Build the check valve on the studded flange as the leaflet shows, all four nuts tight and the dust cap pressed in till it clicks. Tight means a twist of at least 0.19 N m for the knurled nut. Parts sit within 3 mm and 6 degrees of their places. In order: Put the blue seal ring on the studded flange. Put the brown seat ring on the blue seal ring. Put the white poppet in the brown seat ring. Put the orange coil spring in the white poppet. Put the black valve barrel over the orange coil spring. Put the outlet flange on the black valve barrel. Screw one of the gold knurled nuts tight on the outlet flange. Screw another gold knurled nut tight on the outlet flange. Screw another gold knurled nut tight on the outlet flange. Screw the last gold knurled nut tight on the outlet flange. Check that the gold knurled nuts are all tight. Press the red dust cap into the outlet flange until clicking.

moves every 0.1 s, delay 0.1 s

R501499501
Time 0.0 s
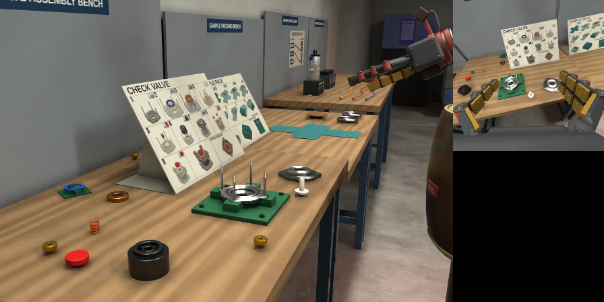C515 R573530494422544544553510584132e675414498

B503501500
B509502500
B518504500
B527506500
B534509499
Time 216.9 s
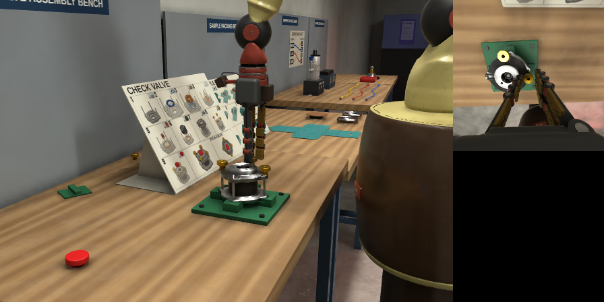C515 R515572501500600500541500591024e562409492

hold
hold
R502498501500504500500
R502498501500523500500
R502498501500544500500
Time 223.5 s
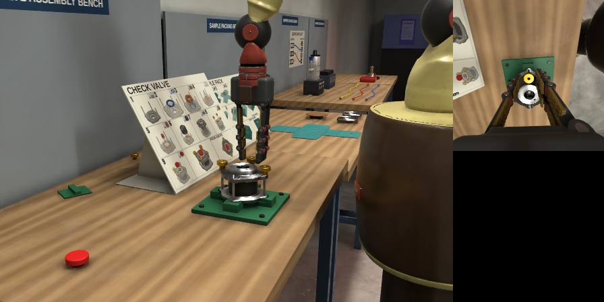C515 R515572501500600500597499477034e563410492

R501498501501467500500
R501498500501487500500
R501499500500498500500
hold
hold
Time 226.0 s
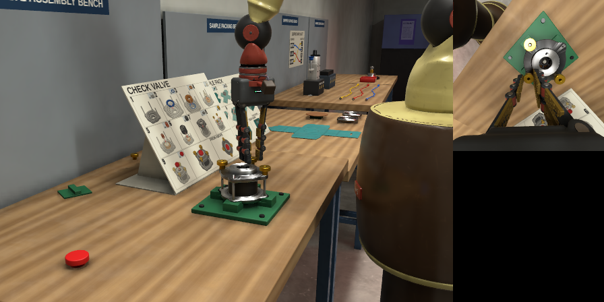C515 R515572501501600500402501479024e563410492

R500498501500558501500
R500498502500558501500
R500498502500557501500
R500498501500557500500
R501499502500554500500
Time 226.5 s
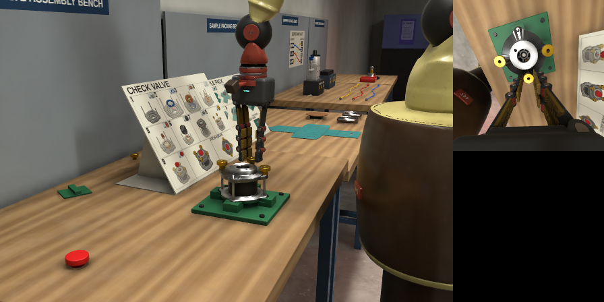C515 R515572501500600500432500573024e563410492

R500499501500535501500
hold
hold
hold
R501498502500500500511
hold
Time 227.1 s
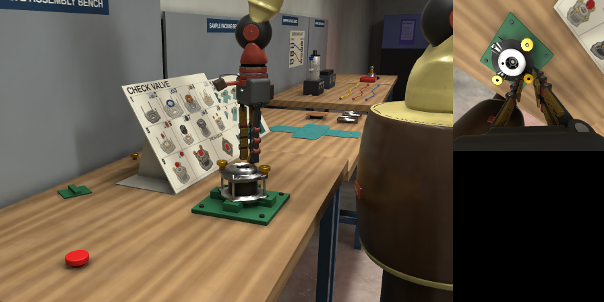C515 R515572501500600500467500594023e563410492

hold
hold
R502499501
hold
hold
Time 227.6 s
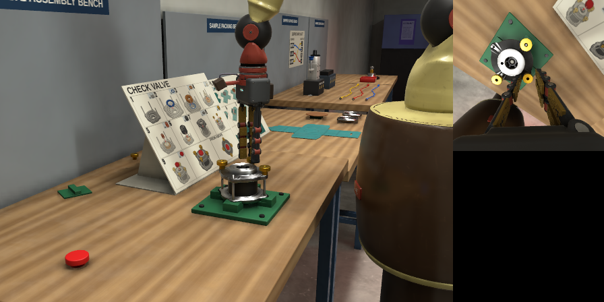C515 R515572501500600500467500594034e563410492

hold
hold
hold
R502498500
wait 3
R501487501
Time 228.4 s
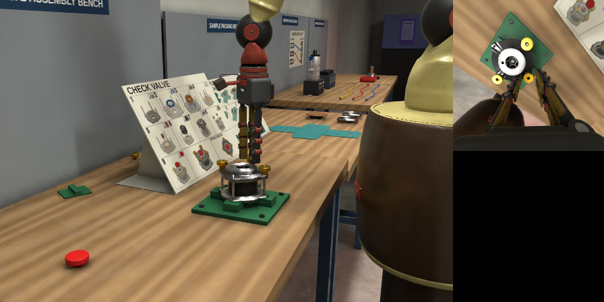C515 R515571501500600500467500594034e564410492

R500473503500498500500
R497457506500494501500
R496448510499490501500
R493441512498488501500
R492438514498487502500
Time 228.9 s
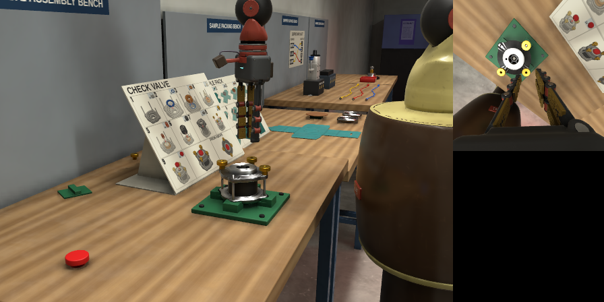C515 R513553504498600499458500591034e579399491

R486437517498486505500
R481440520497485508500
R474445523495484513500
R467450527494484517500
R461458530494485521500
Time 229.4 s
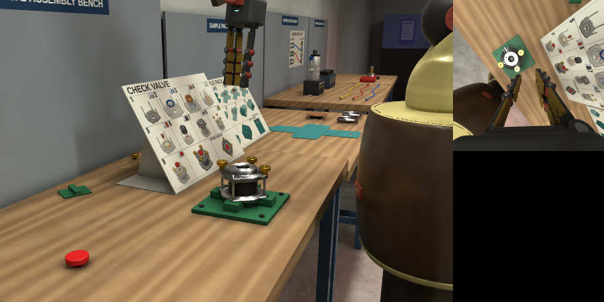C515 R503523513484598491436496576034e594392491

R458465532494486524500
R456471534496485527500
R454474537499484528503
R454478540505481528500
R454482543511478527507
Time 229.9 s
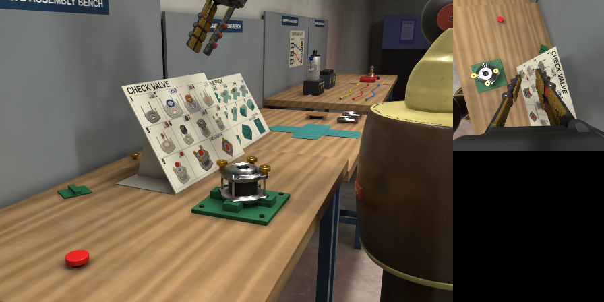C515 R477506533445580474423465553035e589397501

R455488545519474525500
R457494547526472522507
R458502547530471515500
R459509547532472508500
R458516544530473499500
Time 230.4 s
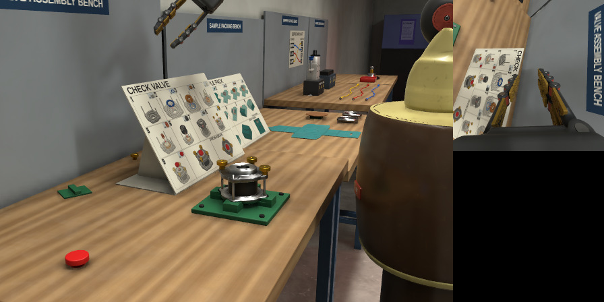C515 R456504556435571473427432496046e573409517

R458521541528475493500
R463523535523479489500e447542525
R469524528519482487500e448545521
R474526524517484486500e450549518
R478533521515485487500
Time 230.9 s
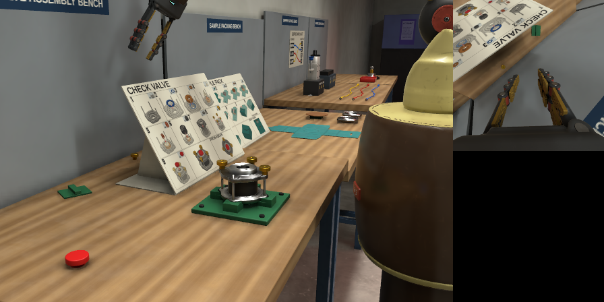C515 R435517576461591484433460438046e548429530

R481544519513485488500
R485554516512485490500
R488560513512485492500
R493564508510486493500
R496564505509487495500
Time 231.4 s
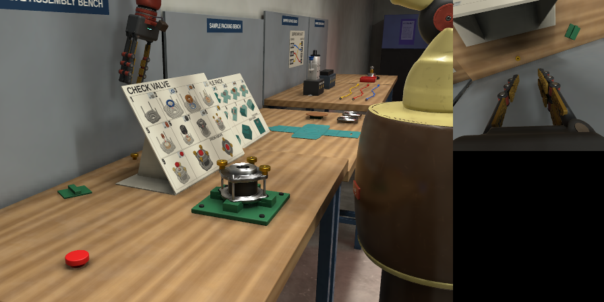C515 R427542585480598494447483417046e530456535

R500565503508488496500
R502565502508490497500
R503560500507491498500
R503554498505492499500
R503540498504494500500
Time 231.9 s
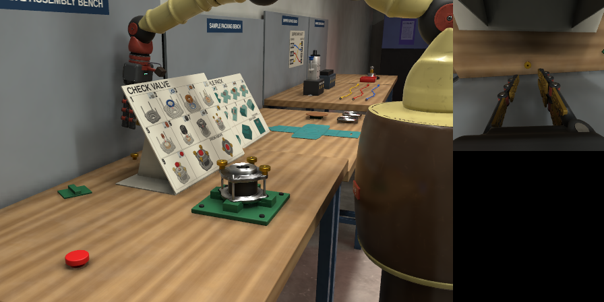C515 R427577587487599502465497406046e524475536

R503529498503496500500
R502514498
hold
hold
R502498498
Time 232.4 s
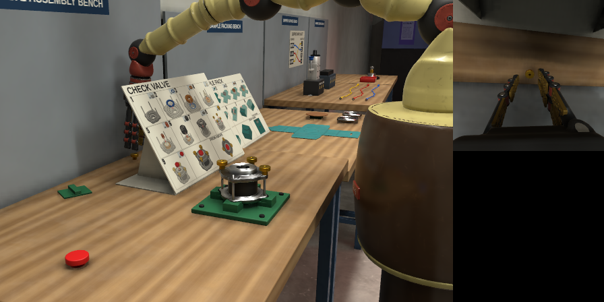C515 R427585587487599504468500405046e523479535

hold
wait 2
R502498498
R502497497
hold
hold
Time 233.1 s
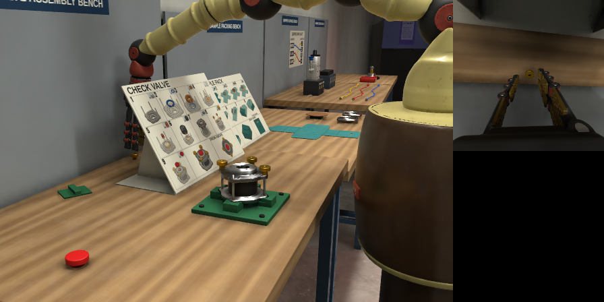C515 R427585586487599504468500405046e523479535

R502497498
hold
R502498499
R501503499
R500508499
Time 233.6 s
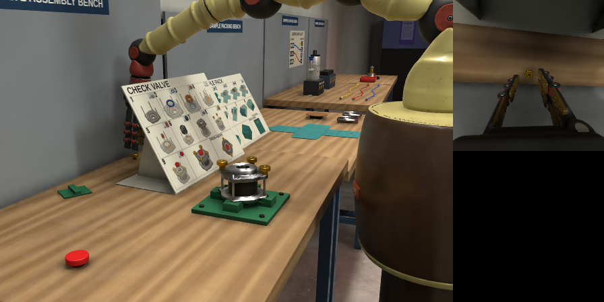C515 R427585586487599504468500405046e523480535

R499511498
R500512498
R500511498
R500509499
R501504499
